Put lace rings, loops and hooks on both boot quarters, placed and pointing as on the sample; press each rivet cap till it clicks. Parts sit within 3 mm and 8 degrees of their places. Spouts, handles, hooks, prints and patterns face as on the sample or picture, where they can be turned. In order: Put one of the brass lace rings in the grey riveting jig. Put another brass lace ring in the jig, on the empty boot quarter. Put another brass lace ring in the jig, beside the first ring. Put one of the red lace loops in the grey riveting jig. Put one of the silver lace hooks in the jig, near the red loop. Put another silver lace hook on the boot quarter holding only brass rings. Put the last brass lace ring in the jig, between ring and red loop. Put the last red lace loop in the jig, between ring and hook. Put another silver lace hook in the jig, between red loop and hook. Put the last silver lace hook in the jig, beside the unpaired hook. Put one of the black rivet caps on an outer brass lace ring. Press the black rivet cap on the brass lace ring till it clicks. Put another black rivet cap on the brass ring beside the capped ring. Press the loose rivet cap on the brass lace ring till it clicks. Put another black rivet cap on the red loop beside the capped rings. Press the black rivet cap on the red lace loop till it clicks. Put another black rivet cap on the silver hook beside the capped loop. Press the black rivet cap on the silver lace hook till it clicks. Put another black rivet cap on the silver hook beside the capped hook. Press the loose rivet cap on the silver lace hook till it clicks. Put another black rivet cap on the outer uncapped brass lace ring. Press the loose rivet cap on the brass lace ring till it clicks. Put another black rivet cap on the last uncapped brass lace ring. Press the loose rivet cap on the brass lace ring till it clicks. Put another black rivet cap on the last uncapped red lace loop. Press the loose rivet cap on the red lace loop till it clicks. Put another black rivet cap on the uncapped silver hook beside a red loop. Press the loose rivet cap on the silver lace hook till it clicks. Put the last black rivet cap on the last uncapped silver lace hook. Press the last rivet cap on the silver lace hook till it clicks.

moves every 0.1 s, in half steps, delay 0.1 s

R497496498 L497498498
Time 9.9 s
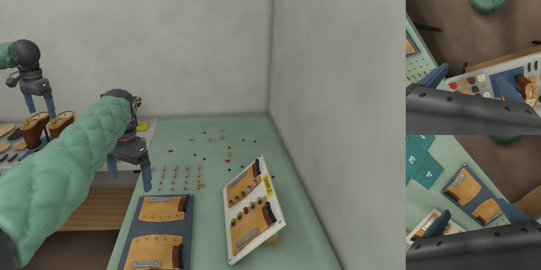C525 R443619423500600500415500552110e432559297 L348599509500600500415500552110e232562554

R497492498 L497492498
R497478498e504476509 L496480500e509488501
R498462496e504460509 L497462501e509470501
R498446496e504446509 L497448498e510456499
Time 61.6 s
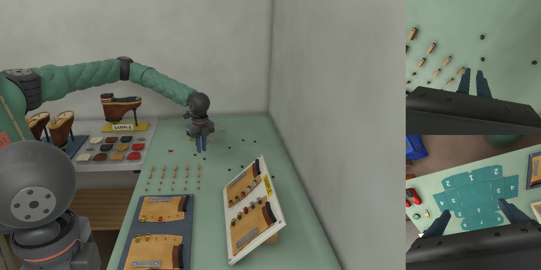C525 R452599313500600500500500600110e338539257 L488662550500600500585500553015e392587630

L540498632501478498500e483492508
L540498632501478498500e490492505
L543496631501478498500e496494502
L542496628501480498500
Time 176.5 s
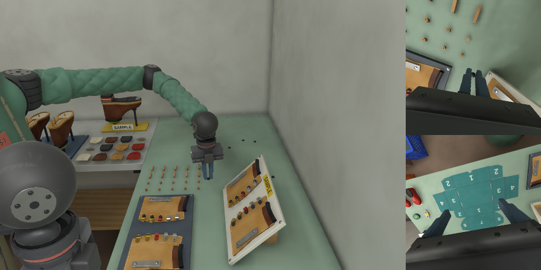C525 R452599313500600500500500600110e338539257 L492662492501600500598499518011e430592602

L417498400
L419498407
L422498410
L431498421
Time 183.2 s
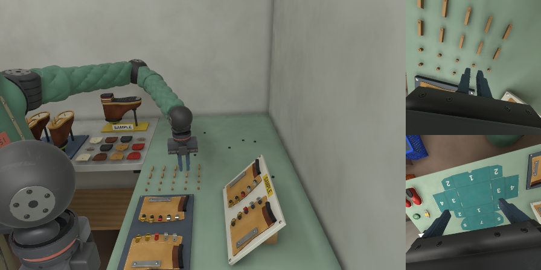C525 R452598313500600500500500600110e338539257 L472662513500600500600500508016e408589621

L516498640502506501500
L517498638500506500500e427482537
L514498627e436480530
L512500619501504498500
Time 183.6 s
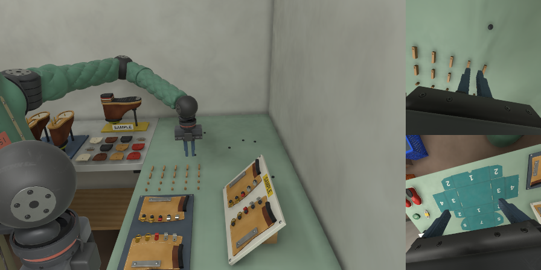C525 R452598313500600500500500600110e338539257 L476662542500600500600500503016e389585632

L510504601
L509510579500502500500
L505524548500502500500
L502536520
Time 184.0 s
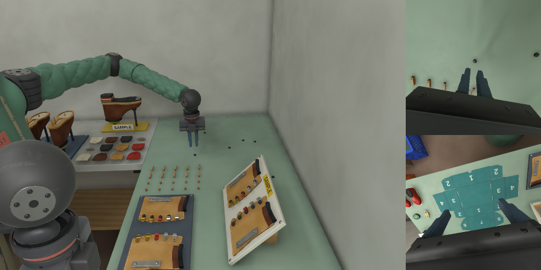C525 R452598313500600500500500600110e338539257 L478663563500600500600500501016e378583636

L499534502
L498520499
L498510499
L497504501
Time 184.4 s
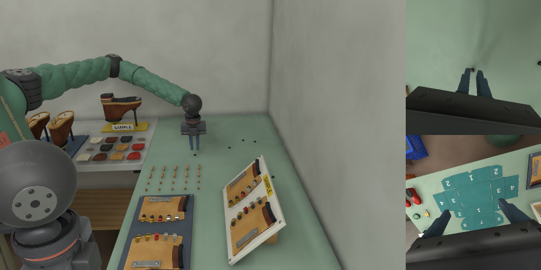C525 R452598313500600500500500600110e339539257 L479670566500600500600500501016e378585636

L498500499
hold
hold
hold
hold
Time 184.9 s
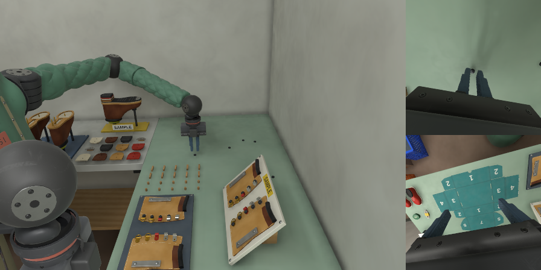C525 R452598313500600500500500600110e339539257 L479671565500600500600500501016e378585636

hold
hold
L498496499
hold
L498498499
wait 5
L497506501
L497514501
L497520501500502500500
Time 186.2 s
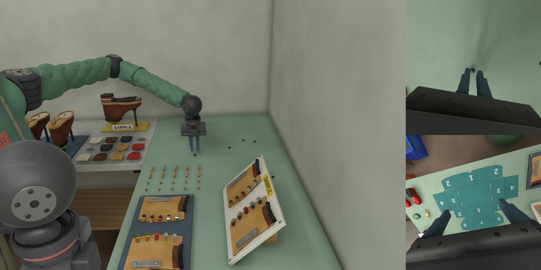C525 R452598313500600500500500600110e338539257 L479671565500600500600500501016e378586636

L497518501
L497514501
L498508499
L498504499
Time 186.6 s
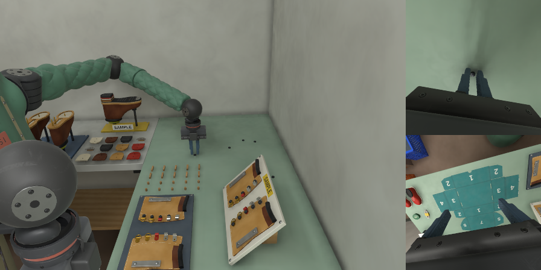C525 R452598313500600500500500600110e338539257 L479675565500600500600500500016e379587636

hold
hold
hold
L499496502500500500485
hold
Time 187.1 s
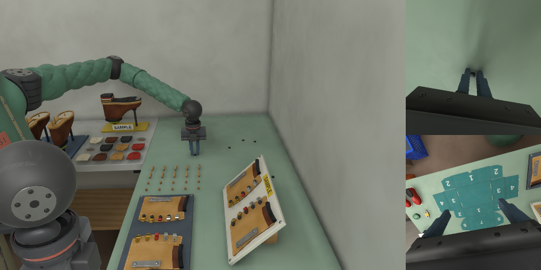C525 R452598313500600500500500600110e338539257 L479676565500600500600500500016e379587636

hold
hold
L497490501
L498476499
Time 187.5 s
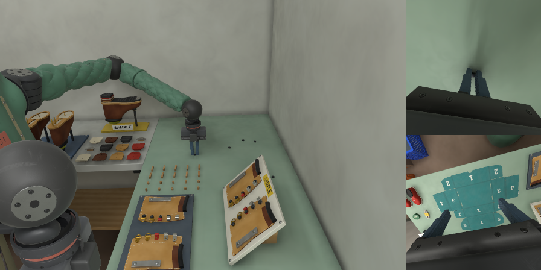C525 R452598313500600500500500600110e338539257 L479676565500600500600500500011e379587636

L496460491
L495448473e514486497
L494446449e526488493
L494450420e546492484
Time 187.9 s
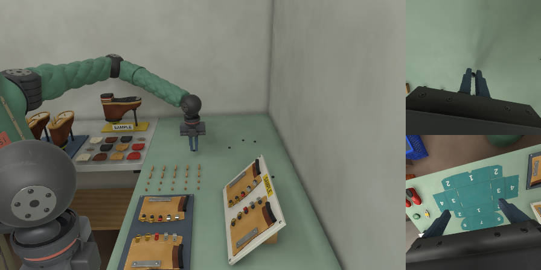C525 R452598313500600500500500600110e338539257 L478668562500600500600500500011e379585636

L488466395
L487482378
L486494368
L487496367
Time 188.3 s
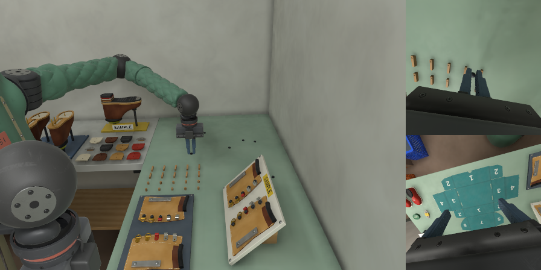C525 R452599313500600500500500600110e339539257 L476662539500600500600500500011e389585632

L486498373e594516446
L486498373e595516439
L485498367e601516429
L486498368e599518425
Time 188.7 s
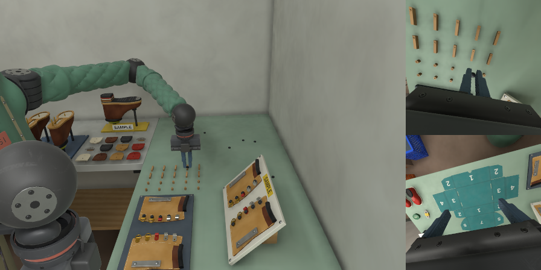C525 R452598313500600500500500600110e338539257 L473662512500600501600500500011e407588621

L487498371
L487496371
L486498373
L487498378e584520404
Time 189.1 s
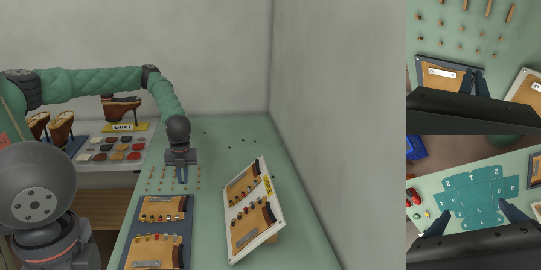C525 R452599313500600500500500600110e338539257 L471662485500600501600500500011e427592605

L487498390e576514406
L490498411e559512421
L490502425e547514433
L492502441
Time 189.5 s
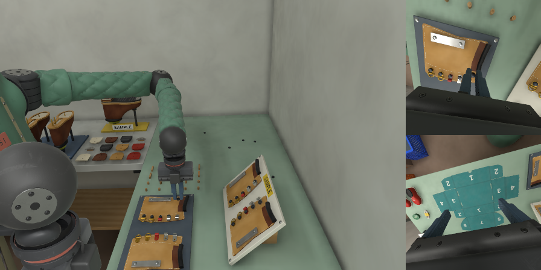C525 R452599313500600500500500600110e338539257 L468662463500600501600500500011e441595587

L496504462
L498510485
L498510499
L498506503
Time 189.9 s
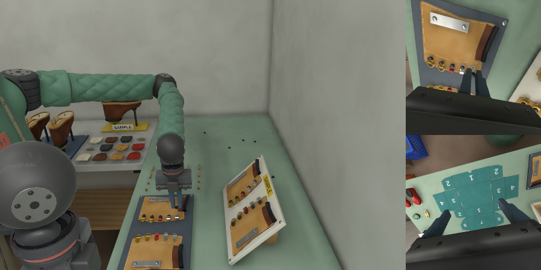C525 R452599313500600500500500600110e338539257 L468664456500600500600500500011e446597579

L498502503
L499500502
hold
hold
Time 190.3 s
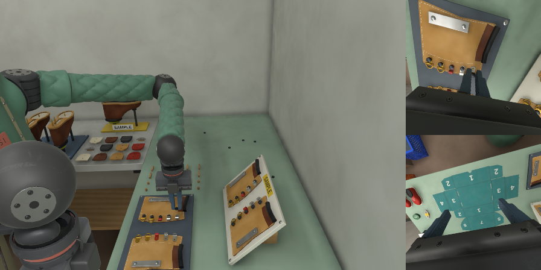C525 R452599313500600500500500600110e338539257 L468665456500600500600500500011e446598579

hold
hold
hold
L497496505
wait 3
